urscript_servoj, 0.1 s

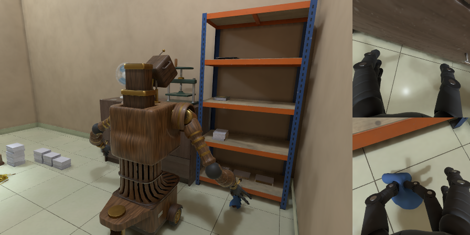R joints -24 38 84 12 -32 123, 386 -563 101, 51 -28 -82, -34 -93 11, 2, tips 0 -30 145, 23 77 145, 0 -10 141, -23 77 145. L joints -22 60 47 141 -44 17, 356 738 201, 67 -14 -73, 11 -95 28, 126, tips 0 76 145, 23 -74 147, 0 -74 147, -23 -74 147. Torso joints 236. Camera -1071 -753 1029, 87 45 -21, 47 -88 2
servoj([-0.4196, 0.6590, 1.4649, 0.2076, -0.5499, 2.1546]) # right
rq_move(251) # right
set_thumb([0.000, -0.030, 0.145]) # right
set_index([0.023, 0.077, 0.145]) # right
set_middle([0.000, -0.010, 0.141]) # right
set_ring([-0.023, 0.077, 0.145]) # right
servoj([-0.3788, 1.0537, 0.8227, 2.4581, -0.7709, 0.2945]) # left
rq_move(0) # left
set_thumb([0.000, 0.076, 0.145]) # left
set_index([0.023, -0.074, 0.147]) # left
set_middle([0.000, -0.074, 0.147]) # left
set_ring([-0.023, -0.074, 0.147]) # left
set_torso([0.236])

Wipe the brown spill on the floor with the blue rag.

servoj([-0.3465, 0.5772, 1.2846, 0.2087, -0.4420, 2.0564]) # right
rq_move(255) # right
set_thumb([0.000, -0.015, 0.141]) # right
set_middle([0.000, -0.024, 0.132]) # right
servoj([-0.3776, 1.0529, 0.8217, 2.4572, -0.7713, 0.2942]) # left
